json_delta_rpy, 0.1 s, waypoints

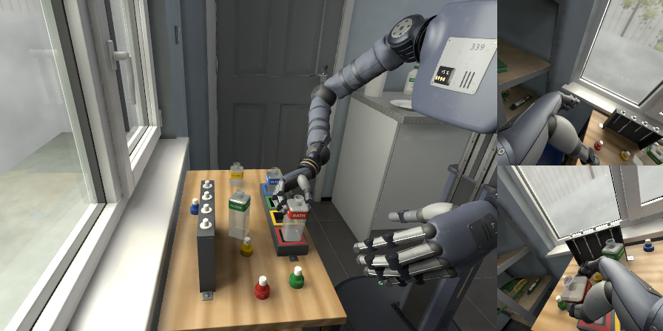R 481 -24 129, 17 86 -47, 99 -16 5, 45, tips 16 15 124, 24 75 125, 6 75 125, -10 43 56, -22 41 51. L 489 272 286, 41 -71 -57, -86 -50 0, 96, tips 15 12 123, 21 -106 124, 4 -106 125, -13 -107 122, -28 -104 102. Camera 776 546 556, -25 -86 -44, -97 26 3

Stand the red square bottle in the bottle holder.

{"right": {"position": {"x": 2.6, "y": -2.0, "z": -9.2}, "rotation": {"roll": 3.0, "pitch": 2.3, "yaw": 0.1}, "grip": 0.32, "thumb": {"thumb_x": 1.5, "thumb_y": 14.0, "thumb_z": -2.0}, "index": {"index_x": -1.4, "index_y": -6.8, "index_z": -1.2}, "middle": {"middle_x": -0.2, "middle_y": -5.8, "middle_z": -1.7}, "ring": {"ring_x": -0.1, "ring_y": 0.3, "ring_z": -0.1}, "little": {"little_x": 0.6, "little_y": -0.4, "little_z": 0.8}}, "left": {"position": {"x": 0.7, "y": -0.2, "z": -0.1}, "rotation": {"roll": 0.0, "pitch": 0.0, "yaw": -0.2}}}
